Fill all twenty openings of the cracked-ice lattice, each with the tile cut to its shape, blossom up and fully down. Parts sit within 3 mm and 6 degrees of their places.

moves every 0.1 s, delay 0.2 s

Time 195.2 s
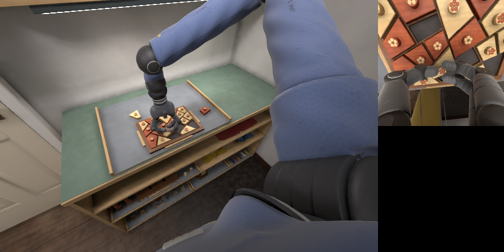C547 R477645372508600497592494539006t500484658i515510660m485514660e563507391

R500504499
hold
R500502499
hold
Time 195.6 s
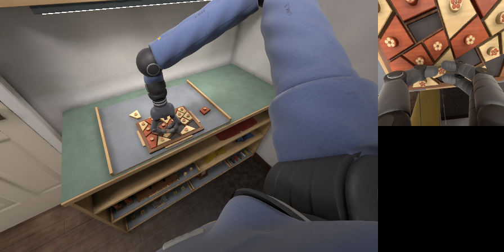C547 R476647372508600497592494539006t500483658i515510659m485513659e563508392

hold
Rt500501500m500499500
Rt500499500i500499500m500499500
R500499499t500498500i500502500m500502500
Rt500497500i500503500m500503500
Rt500496500i500505500m500505500
Rt500492500i500513500m500509500
Rt500489502i500513501m500509501
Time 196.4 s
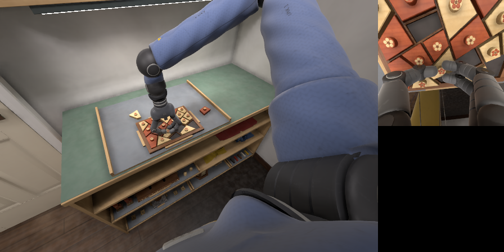C547 R476647372508600497592494539010t500481658i515512659m485516659e563508392

R500497498t500489502
R500488498t500491502
R499479498
R499477498502500503500t500502499
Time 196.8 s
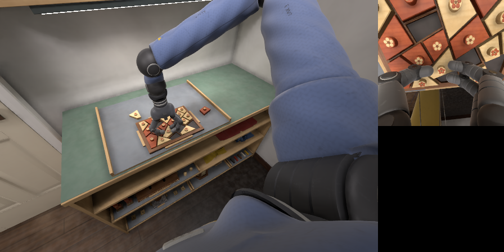C547 R477645372508600497592494539032t500469659i515524660m485524660e563507391

R499482498503500506500t500505499
R499490498502500505500t500506499m500501500
R499495499501500503500
R499499499501500502500
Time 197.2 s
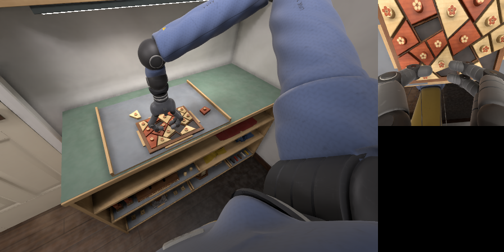C547 R476638372502600500592498539030t500472659i515525660m485524660e570504390

R499499499
hold
hold
hold
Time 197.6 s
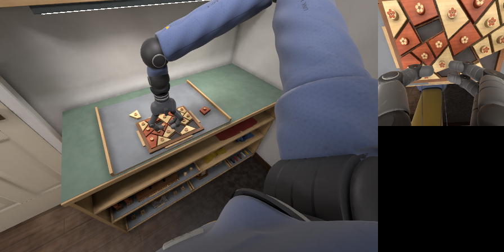C547 R476638372500600500592500539029t500474658i515525660m485525660e571505390

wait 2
R498502504500501500500
R495505511500502500500e498505502
R491505524500504500500e496505503
R488502535500506500500e495505503
R485500544501508500500e493506504
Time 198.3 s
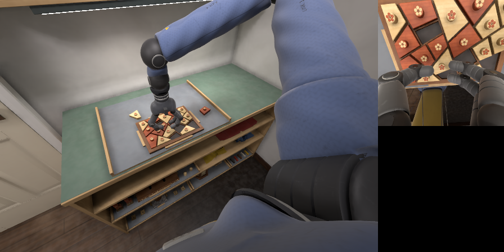C547 R475640375500600500593500537029t500474658i515525660m485525660e570506390

R483500550501508500500e490508504
R482499552501509500500e487507504
R482499553501509501500e484507504
R482499551501509501500
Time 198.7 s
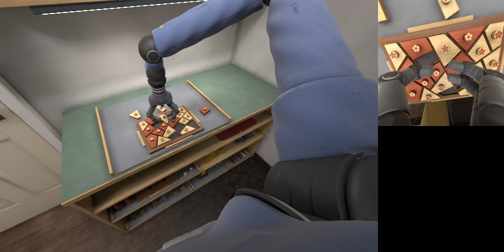C547 R468640394501600500596500527029t500474658i515525660m485525660e565508392

R483501548501508500500
R486503539501506500500
R489504529502505500500e488516506
R494503516e496518506
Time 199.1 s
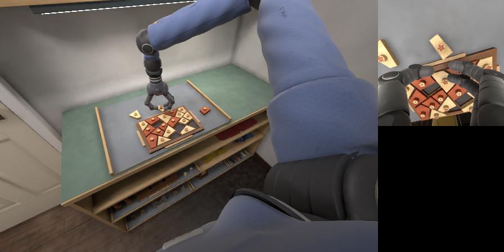C547 R461641415501600499599500515029t500474658i515525660m485525660e557511393

R497502507e500516505
hold
R499499500
R499498500500501500500
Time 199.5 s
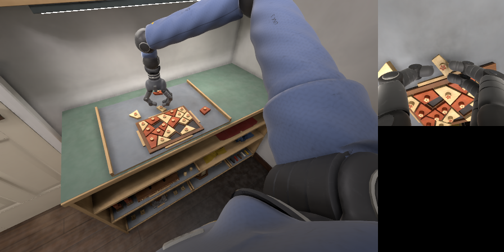C547 R459643422500600500599500512029t500474658i515525660m485525660e556516395

hold
hold
hold
R500498498
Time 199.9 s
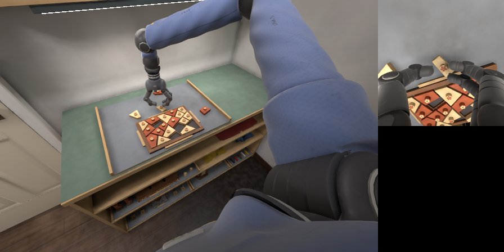C547 R459643422500600500599500511029t500474658i515525660m485525660e556516395

hold
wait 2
R501501497t500504500i500495500m500495500
R503504496
R503507496i500495500
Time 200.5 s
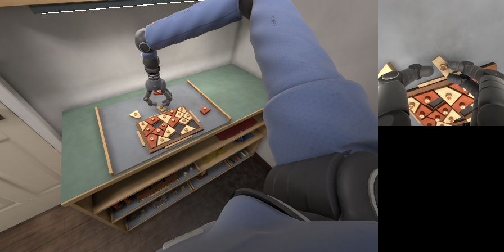C547 R459643422500600500599500511029t500474658i515525660m485525660e556516395

R502508497t500503500i500495500m500495500
R501508497t500503500i500495500m500495500
R500507498t500503500i500495500m500495500
R499504499t500504500i500495500m500495500
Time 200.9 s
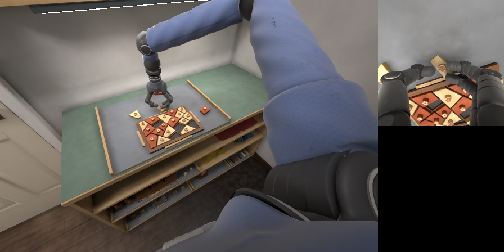C547 R460647421500600500599500511018t500478659i515519660m485519660e557518395

R499501499t500504500i500495500m500495500
Rt500504500i500495500m500495500
Rt500504500i500501500m500495500
Rt500500499i500499499m500500499
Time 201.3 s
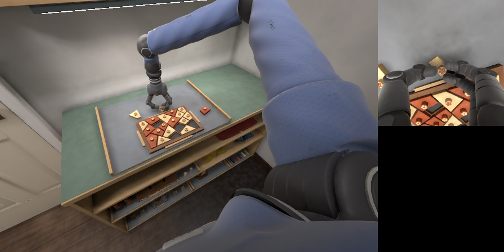C547 R460648421500600500599500511009t500482659i515514660m485514660e557519396

Rt500501498i500498498m500500499
hold
Ri500498499
R500498498
R500497498
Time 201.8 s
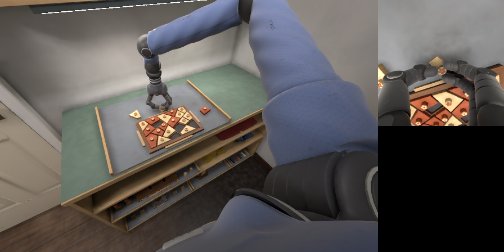C547 R460648421500600500599500511008t500483658i515513660m485512659e557519396

R500496499
R500494499
R500490499
R500486498
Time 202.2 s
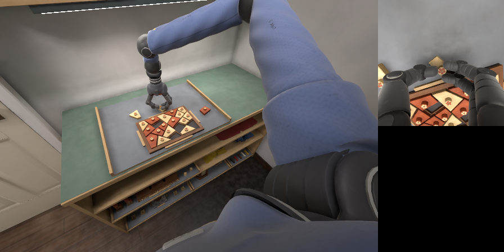C547 R460648421500600500599500511008t500482658i515513660m485513659e557519395

R499484498
R499485498
R499488499
R500491499
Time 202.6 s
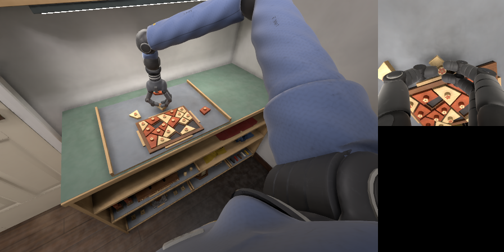C547 R460642421500600500599500511008t500482658i515513660m485513659e558516395

hold
Rt500501500
hold
hold
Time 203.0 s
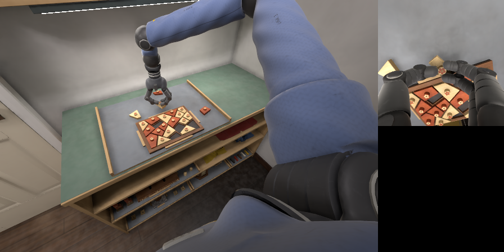C547 R460640421500600500599500511008t500482658i515513660m485513659e558515394

R499494495500505500500t500502500i500497500m500499500
R500491490500511500500
R500492482500522500500i500497499
R501497476500531500500t500503499m500498499e506507502
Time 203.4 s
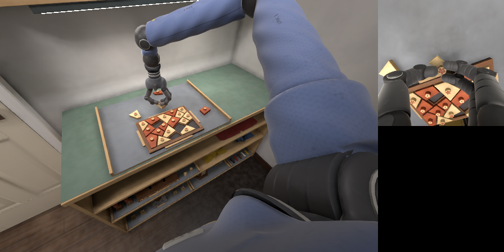C547 R460639419500600500600500503008t500483659i515513660m485513660e559515394

R500499471500538500500e506508502
R500499469500541500500i500497499e506508502
R500499468500542500500e506511503
R500499468500542500500e505510503
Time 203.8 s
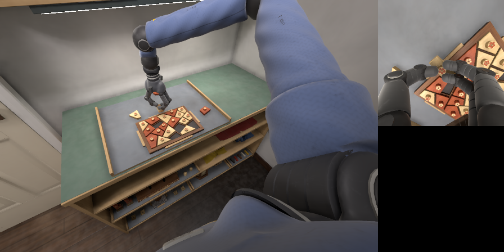C547 R460638409500600500589500454007t500483659i515512660m485512660e562517395

R499499468499542500500e504511503
R500499468499543500500e502510502
R500500470499540500500e500504501
R500504474500533500500e496494499
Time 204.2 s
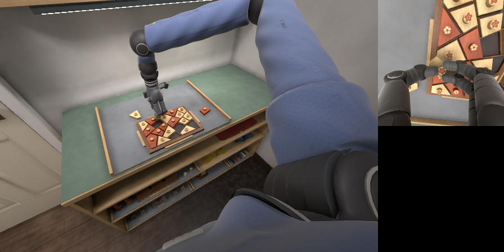C547 R460638396500600500546500411007t500483659i515512660m485512660e564520396

R499506481500524500500e495494499
R500506489499514500500e498501500
R500504495499506500500
R500502498
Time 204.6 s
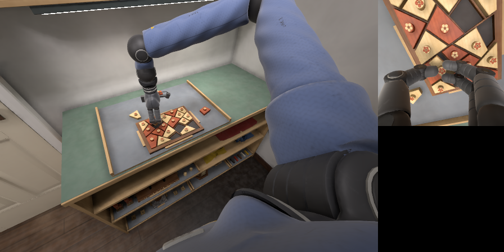C547 R460641388500600500511500401007t500483659i515512660m485512660e562519396

hold
R500499499500500500500
R500498499
hold
hold
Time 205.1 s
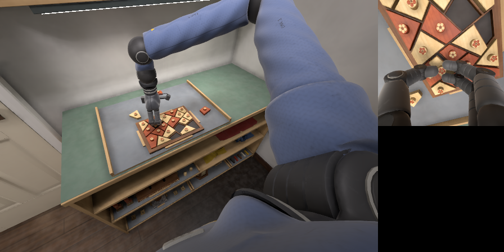C547 R461642388500600499510499400007t500483659i515512660m485512660e562519396

hold
R500503498501501500500
R501507498501502500500
R501508498
R500507499
R500506499
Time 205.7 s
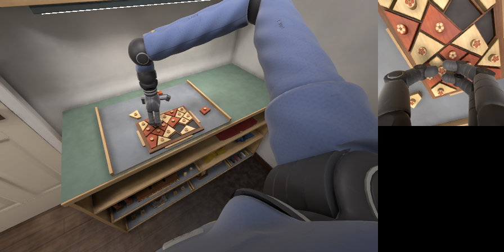C547 R461644388500600500508500400007t500483659i515512660m485512660e562521396

R500504499
hold
R500501498
hold
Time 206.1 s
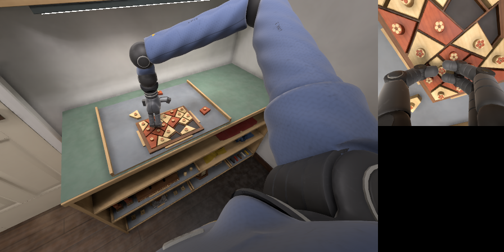C547 R461646388500600500508500400006t500483659i515512660m485512660e561522396

hold
R501500499
hold
Rt500502499i500499499
R501499499t500501500i500499500m500499500
R501499499500500500500t500499500i500501500m500501500
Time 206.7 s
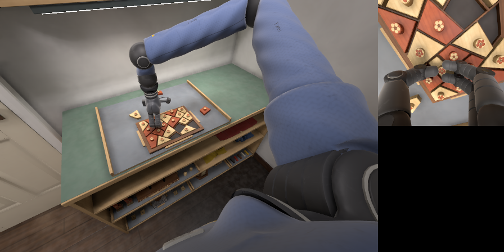C547 R461647388500600500508500400006t500483659i515511660m485512660e561522397

Rt500498500i500502500m500502500
Rt500496500i500504500m500504500
Rt500495500i500505500m500505500
R500497498t500491500i500515501m500512500
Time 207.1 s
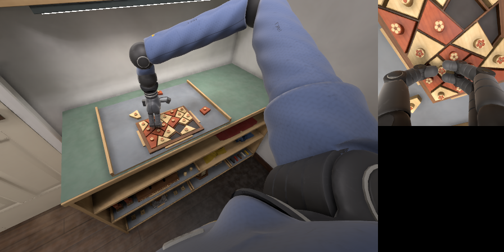C547 R461646388500600499507499400009t500482659i515512659m485514660e561522396

R500492498t500494500i500516501m500509500
R499487499i500515501
R495486501i500506500
R489488504i500499500
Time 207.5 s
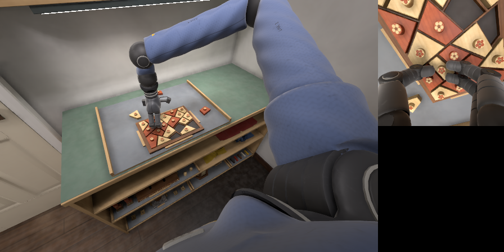C547 R461645388500600500508500400028t500474659i515525660m485524660e562521396

R477491511500501500500i500496500e480495500
R467494517
R458496521501501500500
R454498523501502500500
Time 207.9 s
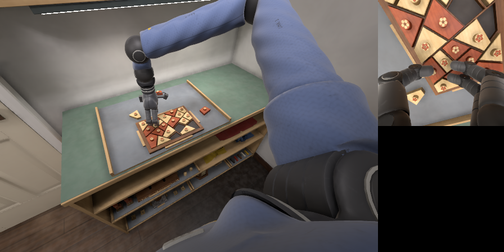C547 R454641392500600499507499400030t500473659i515527660m485525660e554519396

R453500524
R456502523501502501500e458506498
R464503519e465504497
R474504513
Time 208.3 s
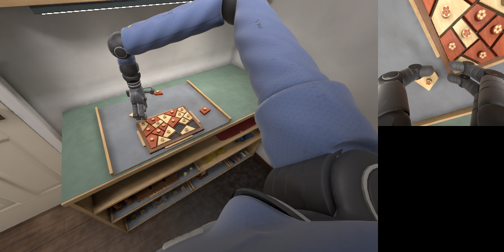C547 R436641401501600499505499400029t500473659i515525660m485525660e536520395

R485503507
R492501503
R497500501
hold
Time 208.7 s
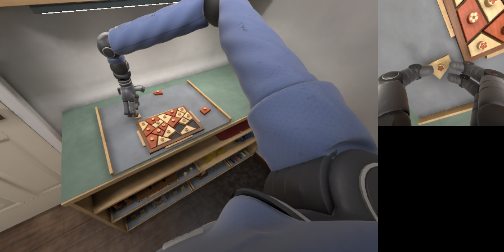C547 R426643407500600499504499400029t500473659i515525660m485525660e529521394

hold
hold
hold
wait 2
R500505498t500505500i500495500m500495500
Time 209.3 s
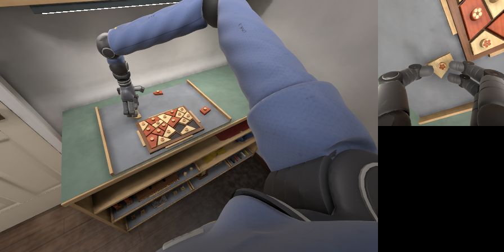C547 R426643407500600500504500400029t500473659i515525660m485525660e528521395

R500511498
R500512498i500495500m500495500
R499509498t500503500i500495500m500495500
R499505498t500503499i500495500m500495500
Ri500495500m500495500
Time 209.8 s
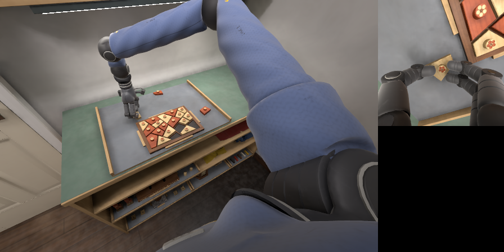C547 R426647407500600500504500400020t500478659i515521660m485520660e528524395

Rt500503500i500495500m500495500
Rt500504500i500495500m500495500
Ri500495500m500495500
Rt500499500i500500501m500495500
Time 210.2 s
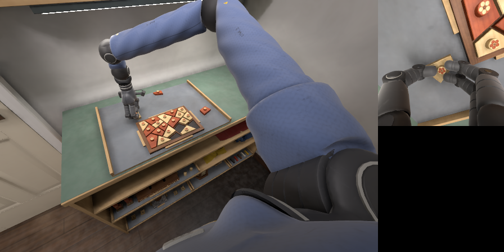C547 R426648407500600500504500400011t500481658i515515660m485514660e528525395

Rt500500499i500499500m500500499
R500499499t500502499i500498499m500499499
R500498499t500503499i500499499m500501499
Ri500498499m500499500
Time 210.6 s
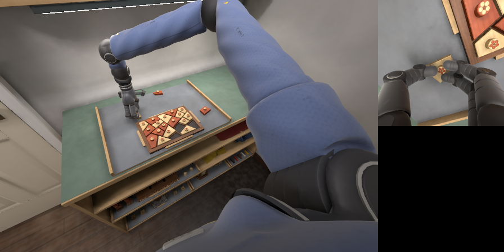C547 R426648407500600500504500400009t500481659i515513660m485511660e528525395

R500496499
R500494498
R500490498
R499487498t500502499m500498499
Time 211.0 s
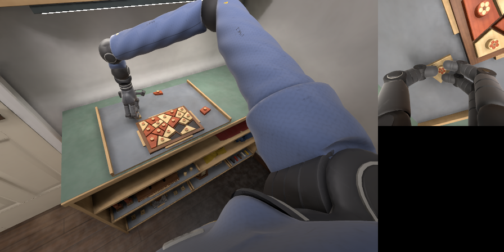C547 R426648407500600500504500400007t500483658i515513660m485512660e528524395

R499484499i500499500
R500485499
R500488499
R500491499
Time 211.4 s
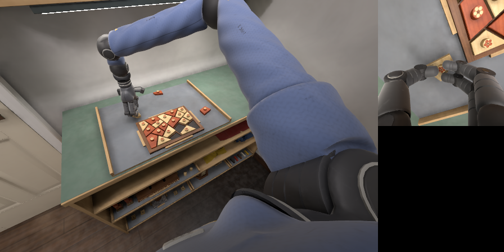C547 R426643407499600500504500400005t500484658i515512660m485511660e529521395

hold
hold
R500499498
hold
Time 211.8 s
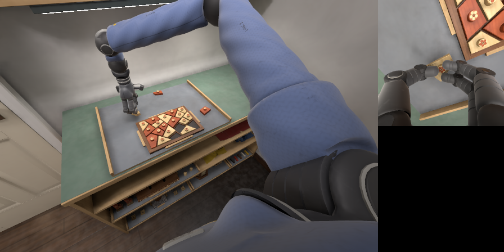C547 R426640407500600500504500400005t500484658i515512660m485511660e529520394

R501497498
R506492497
R514487495500501500500
R527489492e527494502
R540495489e538496503
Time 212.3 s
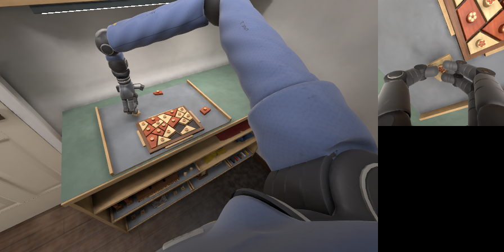C547 R428639406500600500504500400005t500484658i515512660m485511660e533519394

R552498486e549499503
R559499484499501499500e556501502
R562499484499502499500t500502499i500498499m500498499e559503500
R562499483e560503497
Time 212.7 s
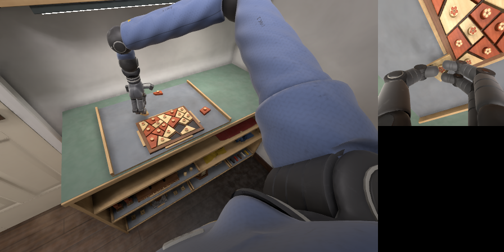C547 R445637402499600501503501400005t500484658i515512660m485511660e552517395

R561499483499501499500e560505495
R561498483e560506492
R561498483498501499500e562506489
R561499483e561508486
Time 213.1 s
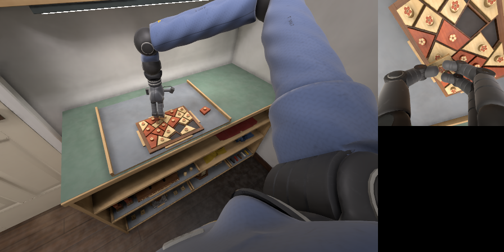C547 R471637396499600500501500400005t500484658i515512660m485511660e578518393

R560499484499501499500e560510484
R556499485499502499500e558510482
R546502488
R533505491
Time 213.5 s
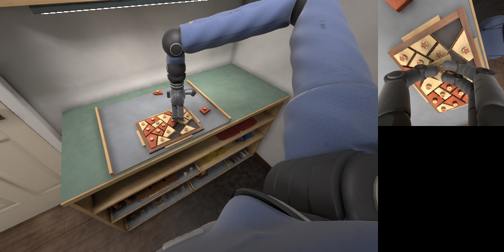C547 R496637389499600499499499400005t500484658i515512660m485511660e603522386

R519507494
R510507496t500502500
hold
R501500499
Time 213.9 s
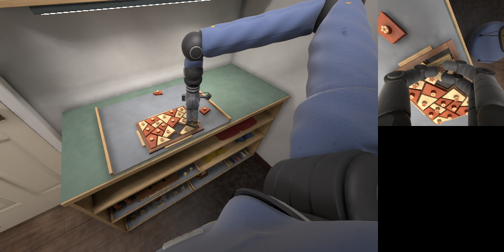C547 R508639386500600499498499400005t500484658i515512660m485511660e612525383

Rt500502499
hold
hold
hold
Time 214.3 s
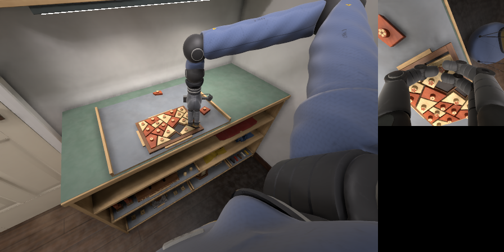C547 R509640386500600498498498400005t500484659i515512660m485511660e612525383

hold
R500503498500499501500
R501507498501499501500
R501509499501499501500
R500508499
R499506499
